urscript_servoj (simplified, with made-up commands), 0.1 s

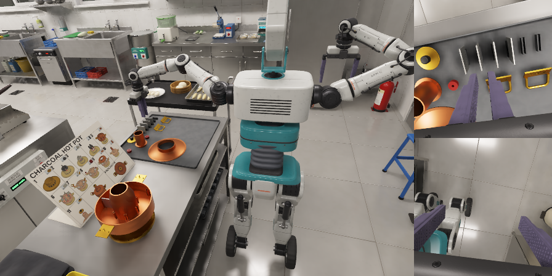R joints -16 115 54 118 -50 106 -131, 300 -309 329, 0 0 -100, 0 -100 0, 128. L joints 115 46 96 59 62 79 -18, 185 772 126, -1 0 -100, 99 -12 -1, 18. Torso joints 377. Base. Camera -1026 -18 859, 78 25 -57, 25 -96 -8
right: servoj([-0.2866, 2.0112, 0.9459, 2.0543, -0.8768, 1.8587, -2.2802])
right: rq_move(0)
left: servoj([1.9989, 0.8089, 1.6729, 1.0330, 1.0847, 1.3816, -0.3227])
left: rq_move(219)
set_torso([0.377])
set_base([0.000, 0.000, 0.0000])

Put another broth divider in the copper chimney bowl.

left: servoj([1.9036, 0.8485, 1.7686, 0.8462, 1.1025, 1.3966, -0.1301])
set_base([0.000, 0.000, 0.0001])
